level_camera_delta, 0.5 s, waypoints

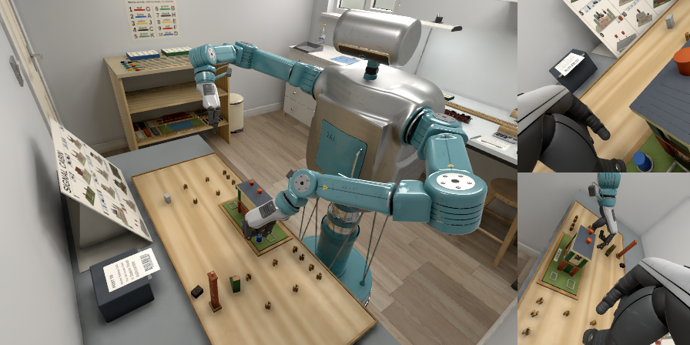R -132 446 865, 0 100 0, 23 0 -97, 12, tips 15 28 124, 15 66 125, 6 44 74. L 19 602 532, -5 99 14, 95 1 31, 17, tips 15 -25 124, 15 -69 126, 6 -43 74. Base. Camera 680, 2 59 81, 100 -4 0

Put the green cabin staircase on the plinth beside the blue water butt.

R500500500500500500499t500500500i500500500m500500500 L448486375462501487501t500500500i500499500m500500500
